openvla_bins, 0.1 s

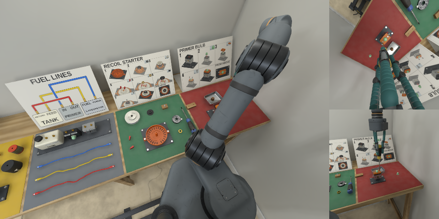R 369 -108 702, -1 54 84, -97 20 -13, 32. Camera 772, 0 -54 -84

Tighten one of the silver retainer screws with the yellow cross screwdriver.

128 128 128 128 128 128 30
